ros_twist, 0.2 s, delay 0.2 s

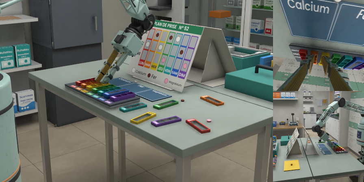R 714 383 51, -70 0 -72, 0 -100 0, 33. Base. Camera -242 -1112 546, 58 76 -30, 79 -61 -1

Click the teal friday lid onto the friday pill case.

twist: {linear: {x: 0.000, y: 0.001, z: 0.006}, angular: {x: -0.01, y: -0.04, z: -0.01}}
gripper: {position: 0.034}
cmd_vel: {linear: {x: 0.000, y: 0.000}, angular: {z: 0.00}}
